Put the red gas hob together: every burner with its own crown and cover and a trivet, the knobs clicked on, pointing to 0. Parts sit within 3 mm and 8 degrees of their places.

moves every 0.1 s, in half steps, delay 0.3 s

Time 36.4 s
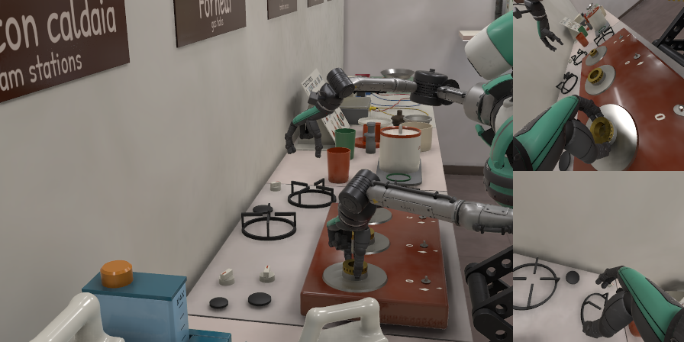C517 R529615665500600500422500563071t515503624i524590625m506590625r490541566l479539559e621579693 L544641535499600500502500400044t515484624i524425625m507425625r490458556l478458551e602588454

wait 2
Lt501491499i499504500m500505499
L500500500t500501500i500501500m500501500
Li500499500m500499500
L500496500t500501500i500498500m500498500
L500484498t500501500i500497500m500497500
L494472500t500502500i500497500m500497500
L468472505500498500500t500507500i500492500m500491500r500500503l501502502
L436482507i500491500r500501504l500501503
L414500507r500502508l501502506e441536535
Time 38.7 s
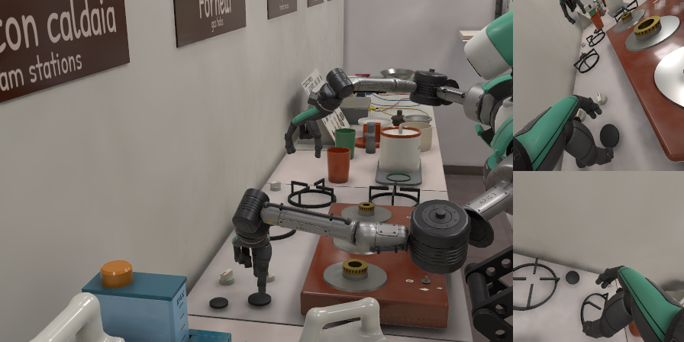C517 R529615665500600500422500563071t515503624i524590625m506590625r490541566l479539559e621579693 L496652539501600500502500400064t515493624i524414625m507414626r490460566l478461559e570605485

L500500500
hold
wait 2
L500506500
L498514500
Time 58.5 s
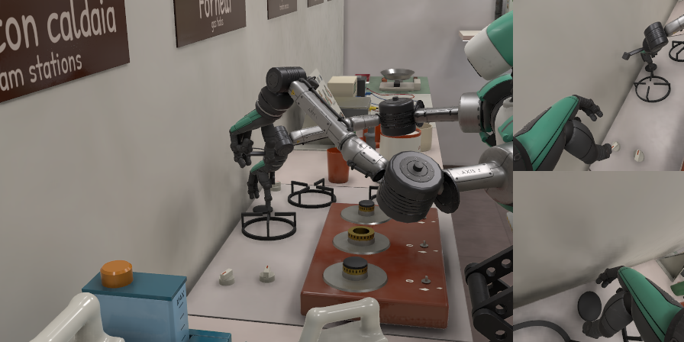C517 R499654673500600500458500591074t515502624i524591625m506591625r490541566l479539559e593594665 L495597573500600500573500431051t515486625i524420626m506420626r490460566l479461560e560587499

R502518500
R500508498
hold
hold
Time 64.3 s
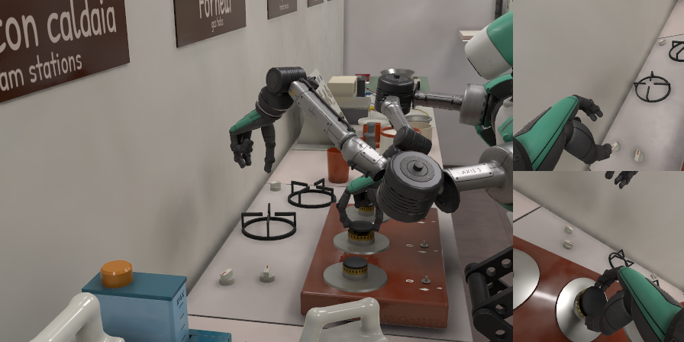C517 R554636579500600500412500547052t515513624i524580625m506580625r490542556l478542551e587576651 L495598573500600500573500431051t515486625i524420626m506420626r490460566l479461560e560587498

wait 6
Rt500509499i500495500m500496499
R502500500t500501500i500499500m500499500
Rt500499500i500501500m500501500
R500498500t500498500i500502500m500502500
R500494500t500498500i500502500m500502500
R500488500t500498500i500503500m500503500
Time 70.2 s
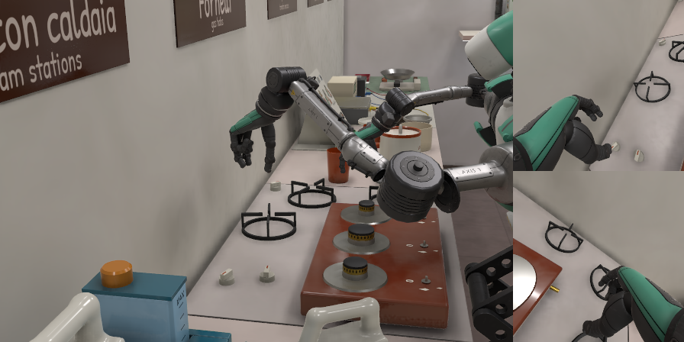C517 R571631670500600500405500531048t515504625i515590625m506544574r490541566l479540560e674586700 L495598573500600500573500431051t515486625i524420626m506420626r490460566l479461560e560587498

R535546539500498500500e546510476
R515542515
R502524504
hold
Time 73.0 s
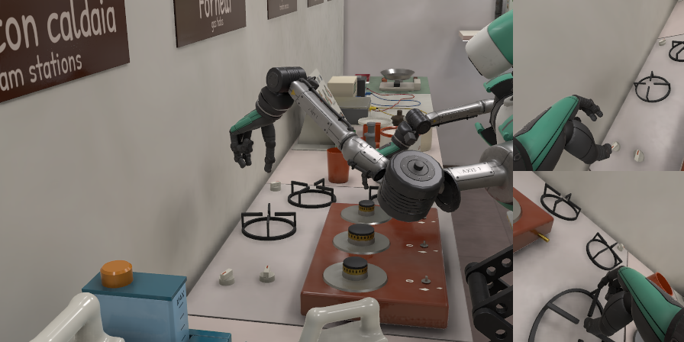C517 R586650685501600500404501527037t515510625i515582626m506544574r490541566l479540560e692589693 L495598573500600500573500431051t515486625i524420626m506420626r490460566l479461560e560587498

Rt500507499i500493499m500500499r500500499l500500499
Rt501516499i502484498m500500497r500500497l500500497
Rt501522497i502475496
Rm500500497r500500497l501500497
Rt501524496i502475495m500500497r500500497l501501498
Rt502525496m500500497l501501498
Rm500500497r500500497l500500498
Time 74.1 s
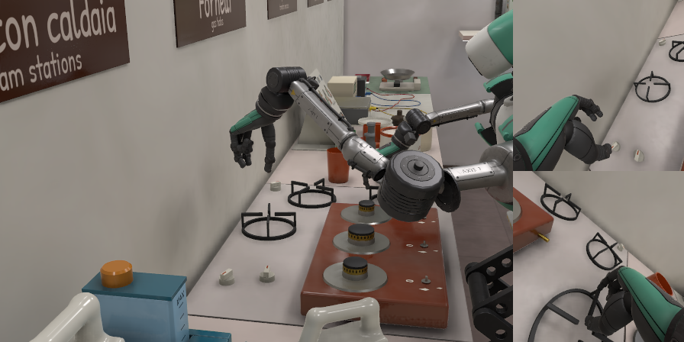C517 R586650685501600500404501527034t515512625i514579625m506544567r491540560l479540554e692589693 L495598573500600500573500431051t515486625i524420626m506420626r490460566l479461560e560587498

R491456491500504502500m500500497l500501498
R480438480500510500500m500501498r499501498e477504512
R461432461500518498500
R441438443500524498500
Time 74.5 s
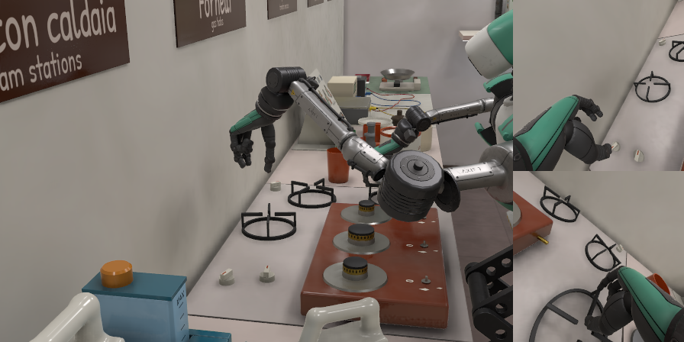C517 R585645685500600500404500528034t515512625i514578625m506544564r491541557l479541552e692589693 L495598573500600500573500431051t515486625i524420626m506420626r490460566l479461560e560587498

R432446431500528500500
R434454423500532498500
R439454417500534498500
R447454412500536500500e343452499
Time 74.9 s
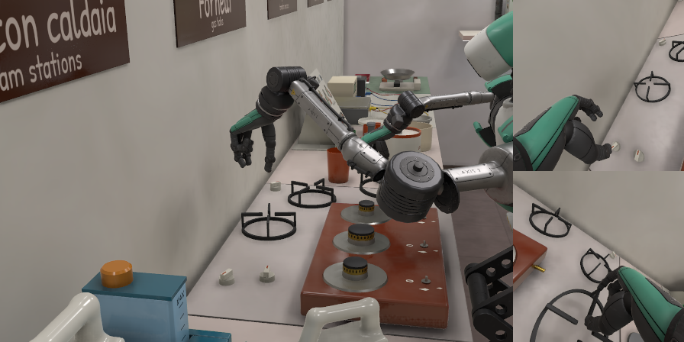C517 R572631672500600500411500546034t515512625i514578625m506545563r490542556l478542551e674586700 L495597573500600500573500431051t515486625i524420626m506420626r490460566l479461560e560587499

R458454407500536500500t500525495r500501500l500500499e350448480
R468454404500536498500e359448465
R480456403498536498500e372450450
R488464407498534500500e389446441
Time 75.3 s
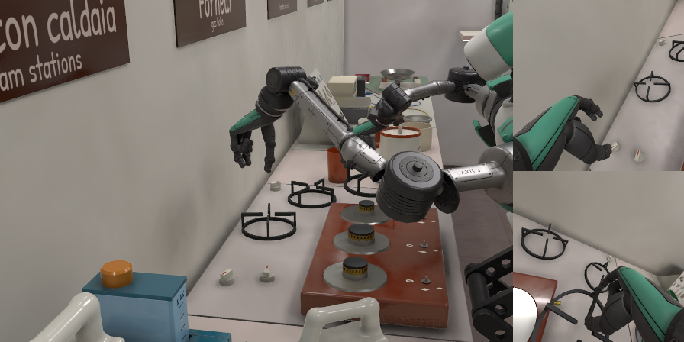C517 R563623655500600501424499566034t515512625i514578625m506545563r490542556l478542551e641577700 L495598573500600500573500431051t515486625i524420626m506420626r490460566l479461560e560587499

R496490420498528500500e415448441 Le500498500
R497522438498520498500e437462447
R499546464498512498500e461484467
R501560484498506498500
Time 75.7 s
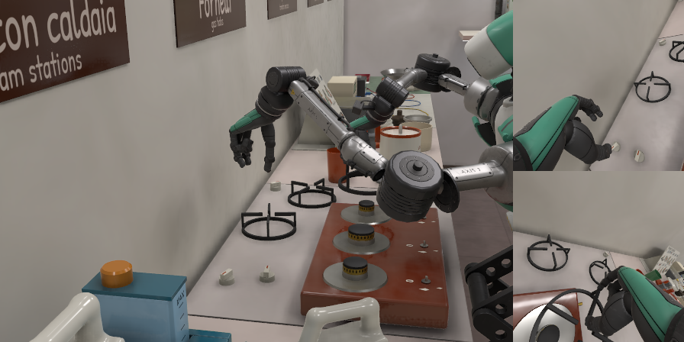C517 R560617636500600501443499582034t515512624i514579625m506545563r490543556l478542551e617566688 L495598573500600500573500431051t515486625i524420626m506420626r490460566l479461560e560587499

R502550496
R502532498
hold
R502500500500500500500
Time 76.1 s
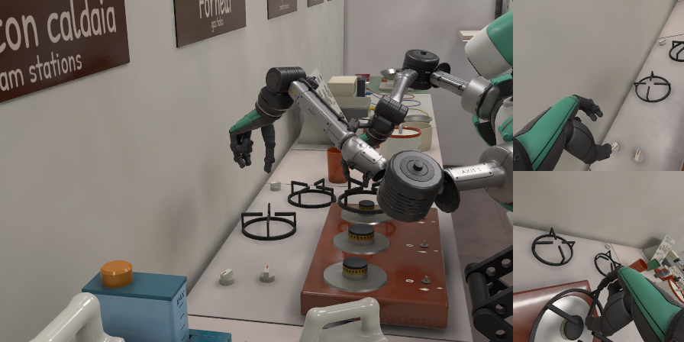C517 R559629631501600500448500585034t514512624i514579625m506545563r490543556l478542551e611566683 L495598573500600500573500431051t515486625i524420626m506420626r490460566l479461560e560587498

hold
hold
hold
hold
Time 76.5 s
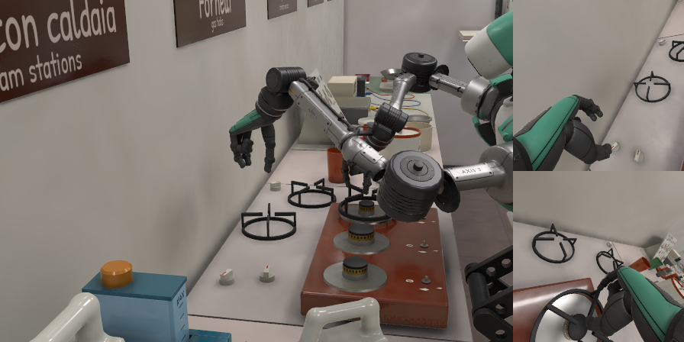C517 R559630631500600501448500585034t514512624i514579625m506545563r490543556l478542551e610567683 L495598573500600500573500431051t515486625i524420626m506420626r490460566l479461560e560587498

hold
hold
hold
hold
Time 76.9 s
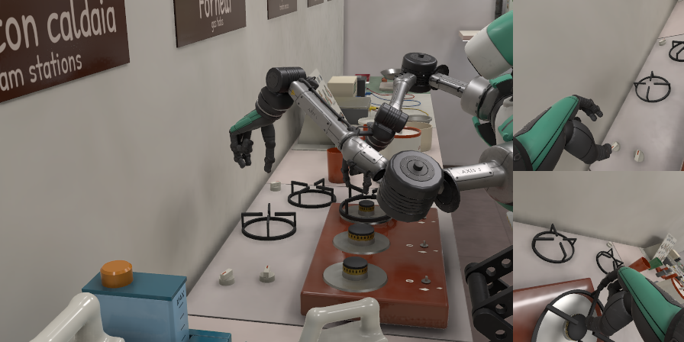C517 R559630631500600501448500585034t514512624i514579625m506545563r490543556l478542551e610567683 L495598573500600500573500431051t515486625i524420626m506420626r490460566l479461560e560587498

hold
R500498500
R498502502498500500500
R498508502
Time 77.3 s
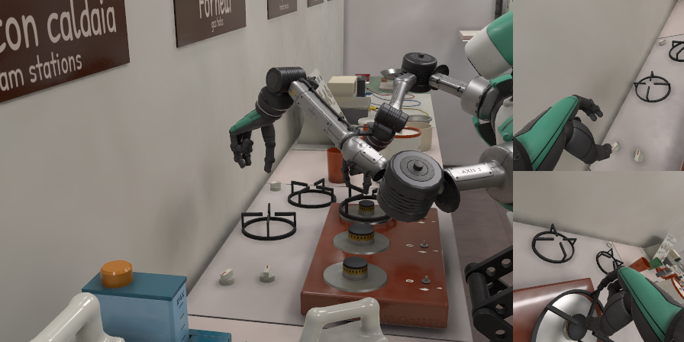C517 R559630631500600501448500585034t514512624i514579625m506545563r490543556l478542551e610567683 L495598573500600500573500431051t515486625i524420626m506420626r490460566l479461560e560587498

R500512502
R500510500
R500506498
R500504498
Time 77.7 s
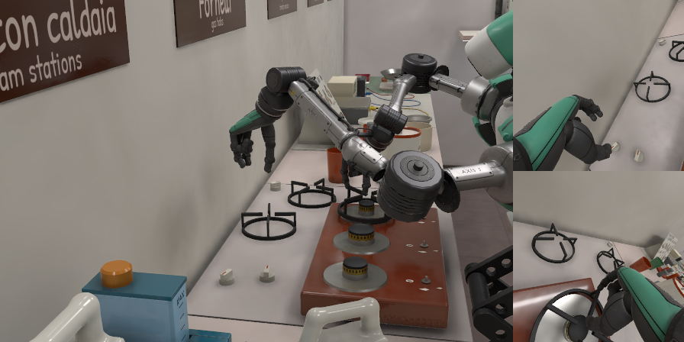C517 R559632631500600500448500585034t514512624i514579625m506545563r490543556l478542551e610568683 L495598573500600500573500431051t515486625i524420626m506420626r490460566l479461560e560587498

R502504500
R502502500
hold
hold
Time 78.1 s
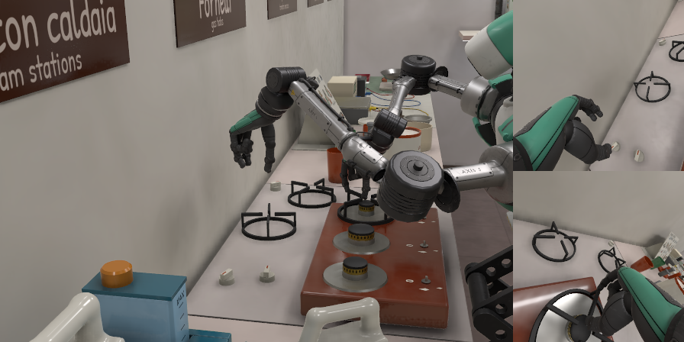C517 R559634631500600500448500585034t514512624i514579625m506545563r490543556l478542551e610568683 L495598573500600500573500431051t515486625i524420626m506420626r490460566l479461560e560587498

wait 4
R500500500t501512499i502488499
Rt499500500i500499500
Rt500499500i500501500
R500496500t500499500i500502500
R500482502t500499500i500502500
R497468508500498500500t500498500i500502500
R485466535500494500500t500493500i500507500m500499504r500499502l500499503
R471476567500490500500t501495500m500498507r500498506
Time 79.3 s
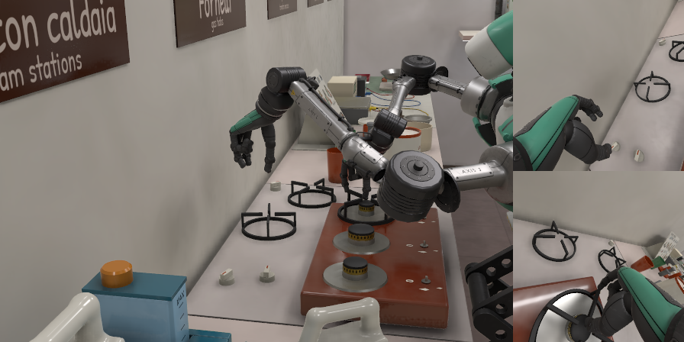C517 R559632631500600500448500585038t514510624i514582625m506545563r490543556l478542551e610568684 L495598573500600500573500431051t515486625i524420626m506420626r490460566l479461560e560587498

R463492587500486500500t501497500m500498508r500499505l501498506
R459504594500484502500m500500506l501499503
R458510596502484502500m500501504r500500502
R460512596502486502500m500501503r500500502l500500502
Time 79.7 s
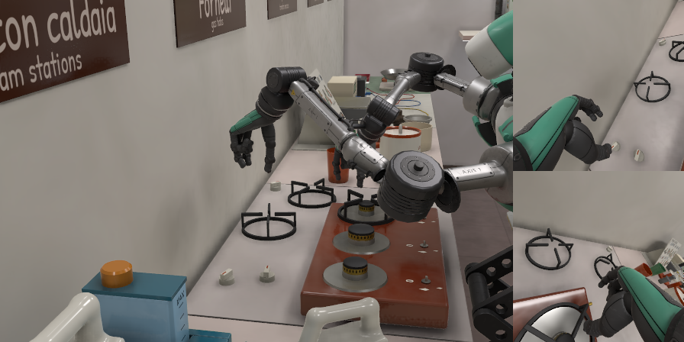C517 R553628643501600500442501581045t515505624i514588626m506543569r490541561l478540554e619568690 L495598573500600500573500431051t515486625i524420626m506420626r490460566l479461560e560587498

R460514596500486500500
R458514596500484502500r500500502e533514515
R458514596500484502500r500500502l500500502e527510512
R458512596500484502500e521508508
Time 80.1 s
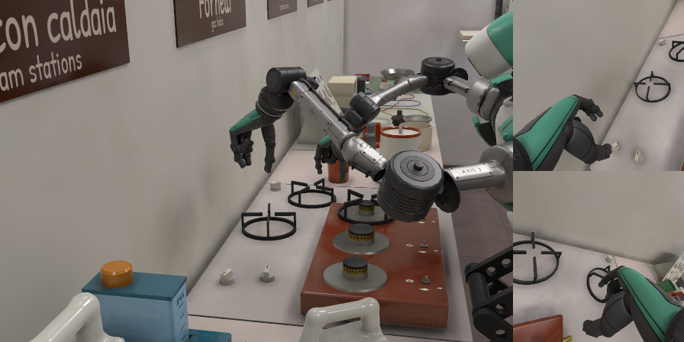C517 R544630664501600500433501575046t515505624i514588626m506544574r490541563l478539557e629572696 L495598573500600500573500431051t515486625i524420626m506420626r490460566l479461560e560587498

R457514594500484502500
R459516594500486502500r500499501l501500501
R461526591500486502500
R464532581502488502500
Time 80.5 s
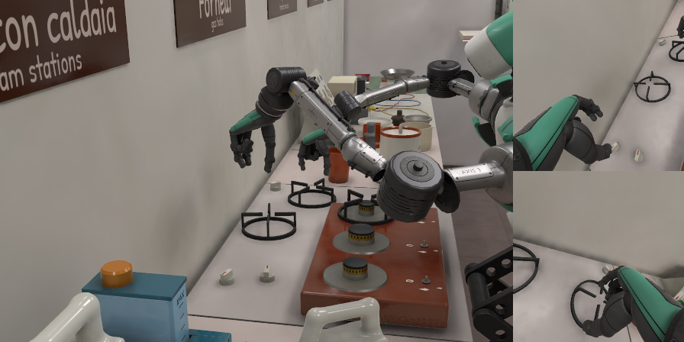C517 R535633684501600499425501566046t515505624i514588626m506544574r490541565l478539559e633574698 L495597573500600500573500431051t515486625i524420626m506420626r490460566l479461560e560587498

R476536552502492502500
R490534521500496502500
R496520502
R498506498
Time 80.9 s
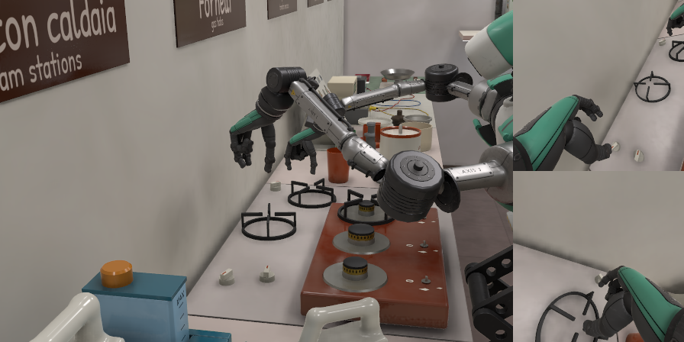C517 R528640701501600500419501559046t515505624i514588626m506544574r490540566l479539560e631577698 L495598573500600500573500431051t515486625i524420626m506420626r490460566l479461560e560587498

R500500498
hold
hold
hold
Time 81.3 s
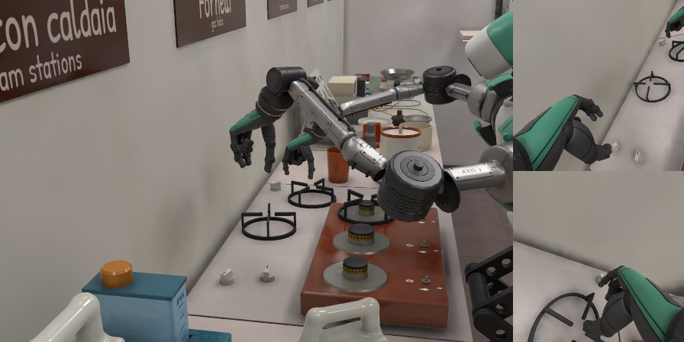C517 R527643702500600500419500559046t515505624i514588626m506544574r490540566l479539560e631578698 L495598573500600500573500431051t515486625i524420626m506420626r490460566l479461560e560587498

hold
R502504500
R502512502
R502524502
R502530500
R502526500
R502516500
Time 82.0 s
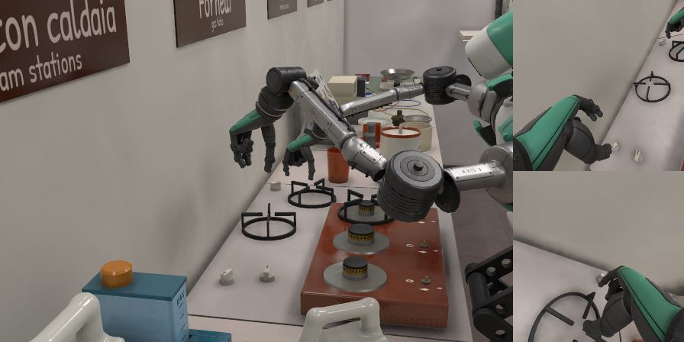C517 R528645702500600500419500559046t515505624i514588626m506544574r490540566l479539560e631579698 L495598573500600500573500431051t515486625i524420626m506420626r490460566l479461560e560587498

R502508500
hold
hold
R500498500
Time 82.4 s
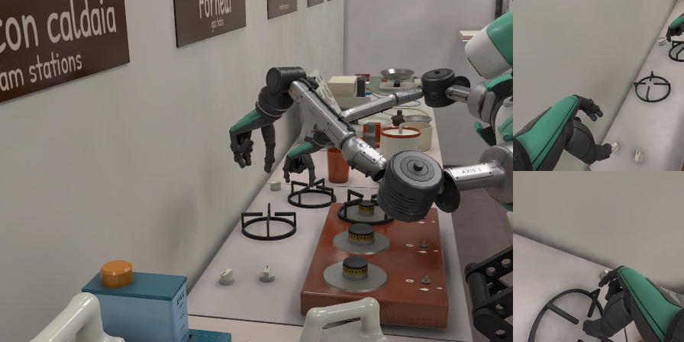C517 R528649702500600500419500559046t515505624i514588626m506544574r490540566l479539560e630581697 L495598573500600500573500431051t515486625i524420626m506420626r490460566l479461560e560587498

Rt500502500i501498500
Rt500505500i501496500
hold
Rt500504500i500495500
Rt500504500i500495500
Rt500504500i500495500
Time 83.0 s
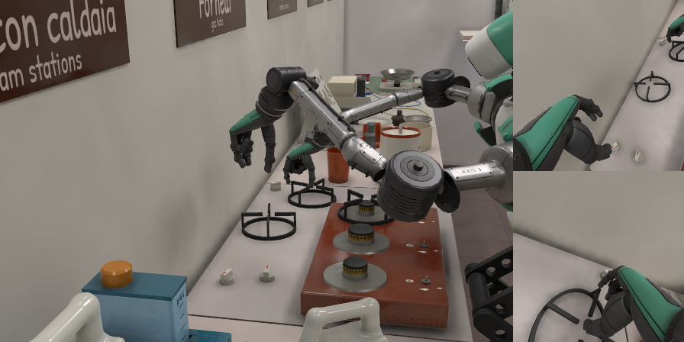C517 R528650702500600500419500559040t515509624i515584625m506544574r490540566l479539560e631581697 L495598573500600500573500431051t515486625i524420626m506420626r490460566l479461560e560587498

Rt500504500i500495500
hold
Rt501512499i501487499m500500498r500500498l500500498
Rt501521497i502479496m500500497r500500497
Rt501523497i502477496m500500497l501500497
Rt501525496i502476495m500500497r500500497
Rm500500497r500500497l501501498
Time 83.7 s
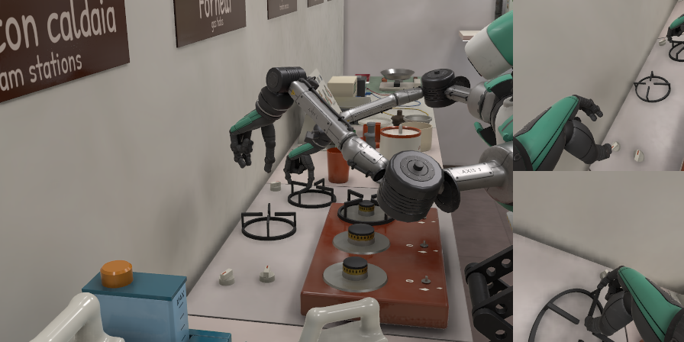C517 R528650702500600500419500559034t515512624i515579626m506544572r490540564l479539558e630581697 L495598573500600500573500431051t515486625i524420626m506420626r490460566l479461560e560587498

Rt502525496m500500497l500500498
Rm500500497r500500497l500500498
R500496500
R500490500m500500497r500501497l500501498
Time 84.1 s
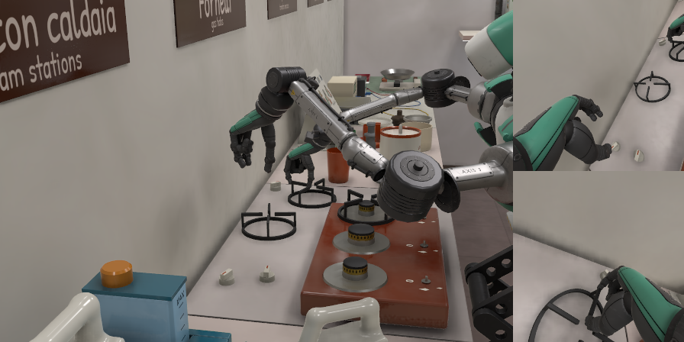C517 R528650702500600500419500559034t515512624i515579625m506544569r490540561l479540555e630581697 L495598573500600500573500431051t515486625i524420626m506420626r490460566l479461560e560587498

R500476500
R502454496m500500497r500501498l500501498
R501434492500502500500
R504416478
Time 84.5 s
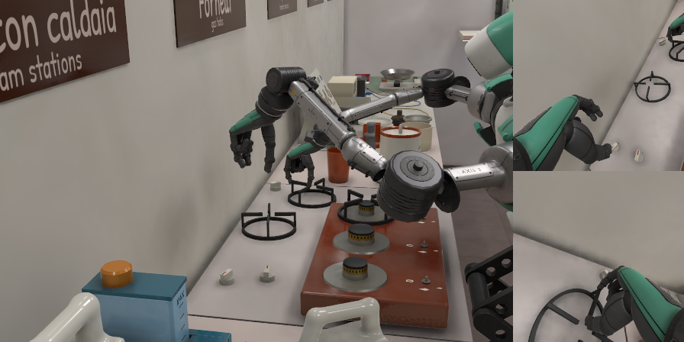C517 R528648702500600500419500559034t515512625i515579625m506544565r490541558l479540553e631580698 L495598573500600500573500431051t515486625i524420626m506420626r490460566l479461560e560587498

R507408463500504498500m500501499r499501499l500501499e504466498
R510412445500506498500
R514426427500508498500
R517444410500508498500t501525495r500502499
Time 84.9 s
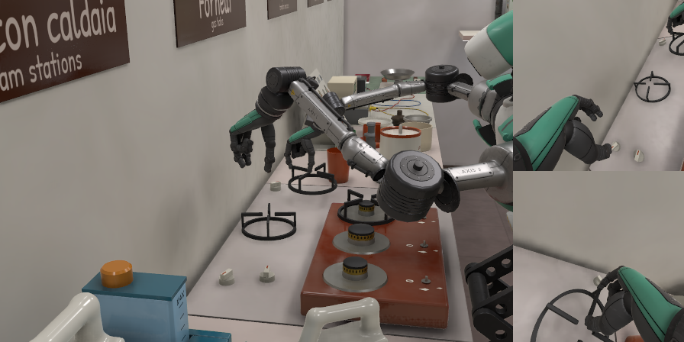C517 R529632698500600500420500560034t515512625i515579625m506544563r490541557l478541552e633575698 L495598573500600500573500431051t515486625i524420626m506420626r490460566l479461560e560587498

R518460402500508498500
R518476396498510498500
R517486394498510500500e466478481
R519490394498510498500e460474475
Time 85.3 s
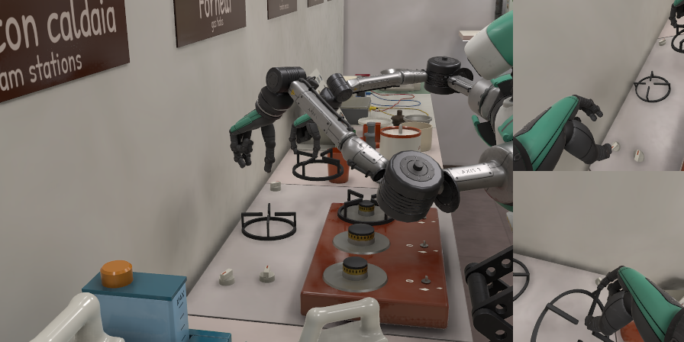C517 R533619677500600501425499566034t515513624i515579625m506545563r490543556l478542551e631570696 L495598573500600500573500431051t515486625i524420626m506420626r490460566l479461560e560587498

R519490394500510498500e456474472
R519490394500510498500e451474466
R520490396498510498500
R520488396498510498500
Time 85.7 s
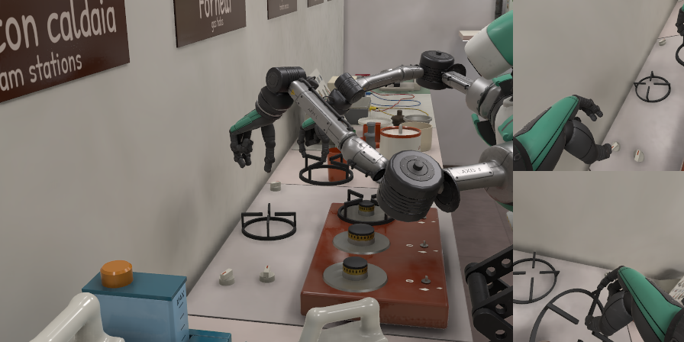C517 R536617657499600501429499571034t515513624i515579625m506545563r490543556l478542551e623565691 L495598573500600500573500431051t515486625i524420626m506420626r490460566l479461560e560587498

R520488396498510498500
R520490396498510498500
R520490396498510498500
R520490396500510498500
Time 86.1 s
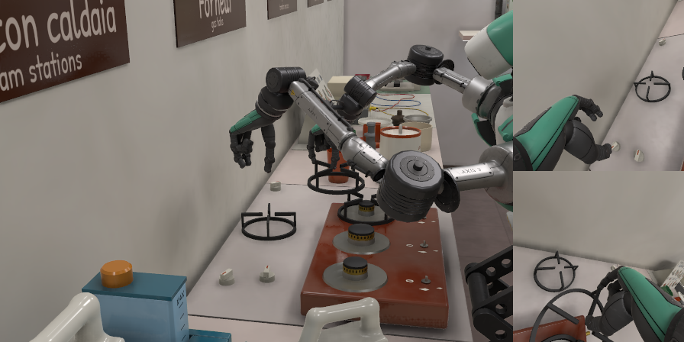C517 R541615632500600500436500577034t515513624i515579625m506545563r490543556l478542551e611561682 L495598573500600500573500431051t515486625i524420626m506420626r490460566l479461560e560587498

R520492396500510498500e455466419
R520498396498510500500e463460411
R520506398498510500500e470460406
R518524406498508498500e471480410
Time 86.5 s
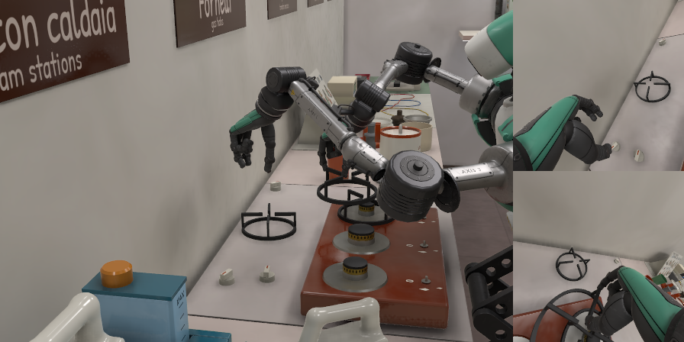C517 R545614612500600501441500581034t515513624i515579625m506545563r490543556l478542551e600556666 L495598573500600500573500431051t515486625i524420626m506420626r490460566l479461560e560587498

R516540420498508498500e470506426
R510554449e472526450
R504556476498502500500e480528474
R503544492e489518489
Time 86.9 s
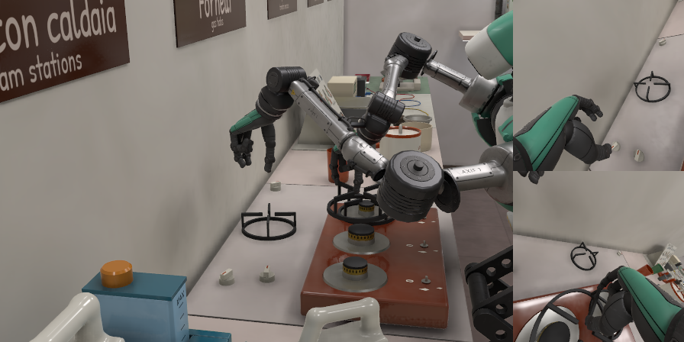C517 R549621590500600500447500585034t515512624i515579625m506545563r490543556l478542551e593552647 L495598573500600500573500431051t515486625i524420626m506420626r490460566l479461560e560587498

R502526498t500524496i503476495
R502508500
hold
hold
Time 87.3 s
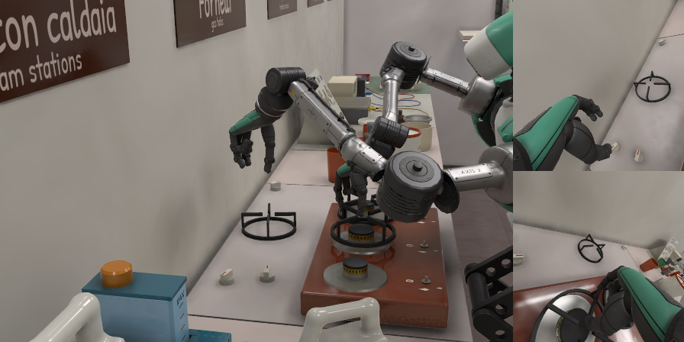C517 R549629588500600500448500585034t515512624i515579625m506545563r490543556l478542551e590556642 L495597573500600500573500431051t515486625i524420626m506420626r490460566l479461560e560587498

R500498500
hold
hold
hold
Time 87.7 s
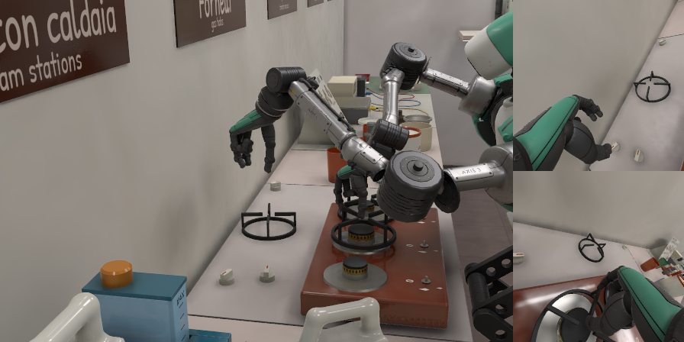C517 R549630588500600500448500585034t514512624i515579625m506545563r490543556l478542551e590556643 L495598573500600500573500431051t515486625i524420626m506420626r490460566l479461560e560587498

R498500500498502498500
R494502498498504498500
R494508498
R498514500t503525495
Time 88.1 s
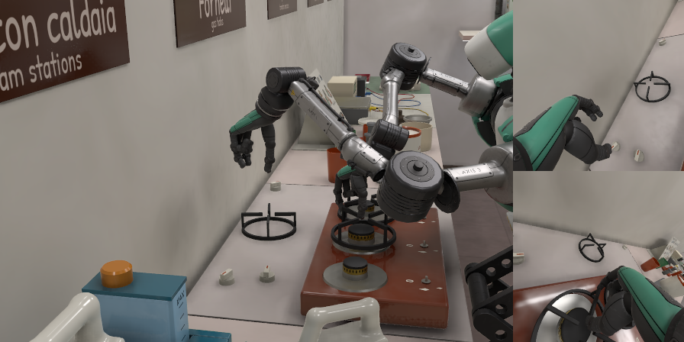C517 R549630588500600500448500585034t514512624i515579625m506545563r490543556l478542551e590557643 L495598573500600500573500431051t515486625i524420626m506420626r490460566l479461560e560587498

R500512500
R502508500
R502504500
R500504500
